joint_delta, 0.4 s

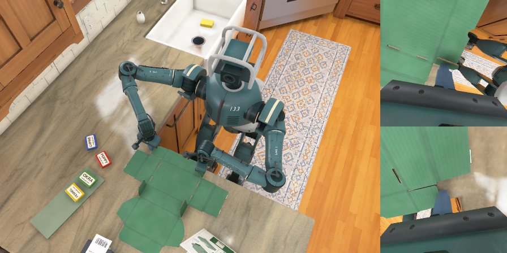R joints 119 58 -122 119 -81 77 -128, 392 -254 12, 0 0 -100, 6 -100 0, 0. L joints 91 27 -81 113 94 -93 11, 372 36 55, 0 -9 -100, -97 -23 2, 0. Torso joints 345. Base. Camera 916 343 1402, -45 -30 -84, -53 85 -2

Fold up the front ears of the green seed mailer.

R496498500499502494498501 L446498494503448570397500 B500500500
